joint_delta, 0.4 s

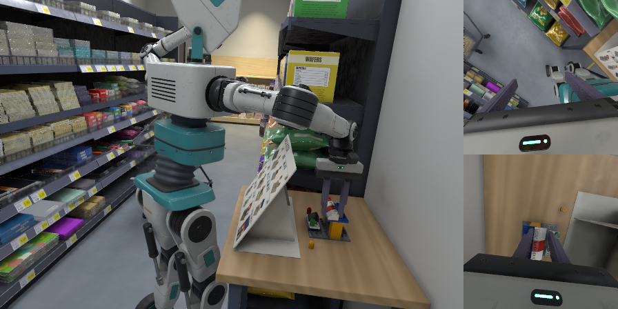R joints 80 110 -98 120 -98 77 -32, 238 -516 89, -4 -4 -100, -68 73 0, 40. L joints 139 66 -91 121 133 -115 65, 270 279 410, 0 0 -100, 0 -100 0, 128. Torso joints 396. Base. Camera -581 -958 520, 63 72 -29, 76 -65 5

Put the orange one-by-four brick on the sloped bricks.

R547511569517544605492494 L499500499501499501500500 B500500500
